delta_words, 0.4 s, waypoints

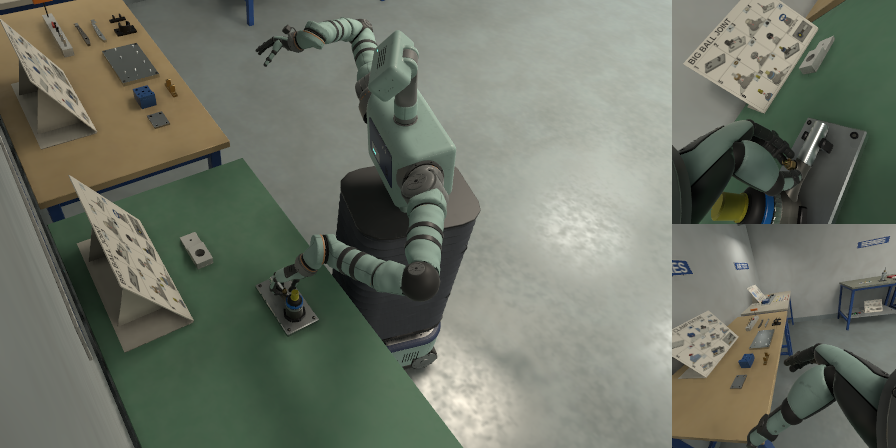R -156 1087 1697, -72 62 -32, -31 13 94, 81, tips 13 -10 103, 18 89 104, 3 90 105. L -38 1357 974, 1 100 0, 98 -1 20, 16, tips 14 -25 104, 19 -53 105, 6 -54 105. Base. Camera 2235, 6 74 67, 100 -8 0

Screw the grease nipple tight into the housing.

R left 2 down 1 tipaway 0 L left 2 away 1 ccw 28 close 1t499499500i501500500m500501500 B500500500
